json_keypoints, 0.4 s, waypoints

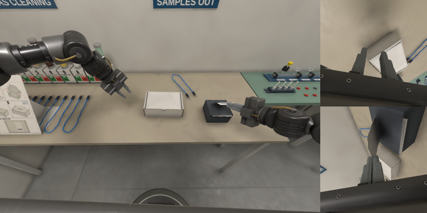R 518 -307 159, 76 44 -48, -53 -1 -85, 0. L 593 196 148, 21 -34 -92, 68 -62 38, 28. Base. Head 2 49. Camera 127 3 592, 65 2 -76, 4 -100 0
{"right": {"points": [426.8, -360.3, 217.0, 523.0, -307.1, 167.9, 512.4, -307.3, 150.9]}, "left": {"points": [567.7, 235.8, 258.0, 609.4, 180.5, 157.1, 576.3, 210.5, 138.6]}, "base": [0.0, 0.0, 0.000], "head": [0.036, 0.862]}

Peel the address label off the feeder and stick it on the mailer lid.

{"right": {"points": [453.7, -306.2, 248.6, 550.0, -253.0, 199.6, 539.4, -253.3, 182.6]}, "left": {"points": [568.2, 236.0, 258.0, 609.9, 180.8, 157.0, 576.7, 210.7, 138.5]}, "base": [-0.2, 0.0, 0.000]}
